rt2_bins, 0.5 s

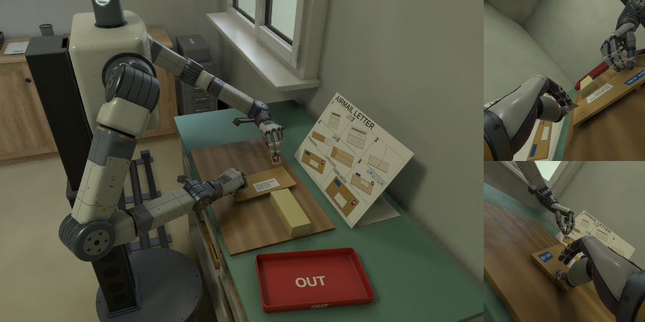R 359 -121 49, 50 28 -82, 72 40 57, 19, tips 15 30 124, 24 64 125, 7 64 126, -10 40 66, -21 39 60. L 533 -25 90, 6 -72 -69, 7 69 -72, 0, tips 15 -40 124, 24 -51 125, 6 -52 125, -10 -43 56, -22 -42 51. Base. Camera 58 -1005 854, 27 76 -60, 95 -32 2

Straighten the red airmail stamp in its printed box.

0 129 128 138 128 128 128 203 128 128 128 128 128 128 128 128 128 128 128 128 128 128 128 128 124 126 128 131 131 255 128 128 128 128 128 128 128 128 128 128 128 128 128 128 128 128 128 128
